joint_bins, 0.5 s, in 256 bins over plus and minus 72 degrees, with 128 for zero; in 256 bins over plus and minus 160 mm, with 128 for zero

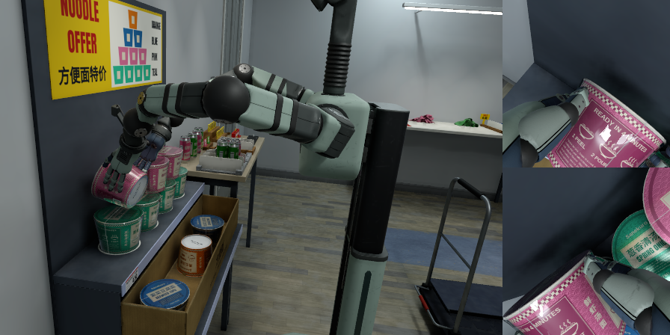R joints 112 7 46 74 7 -18 86, 621 98 451, 14 97 -20, 35 -24 -91, 27, tips 50 78 70, 28 115 87, 5 121 94, -18 111 93. L joints 114 44 61 88 40 -18 42, 610 161 460, 16 -89 -43, -45 -45 77, 28, tips 50 -79 70, 27 -115 87, 5 -124 91, -18 -112 91. Torso joints 791. Base. Camera 154 1096 773, 11 -95 -29, -99 -13 7

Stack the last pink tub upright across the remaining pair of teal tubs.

137 124 124 159 133 184 124 38 128 128 128 129 128 128 127 127 128 128 128 128 113 151 131 149 93 148 98 84 128 128 128 128 128 128 128 128 128 128 128 128 128 128 128 128
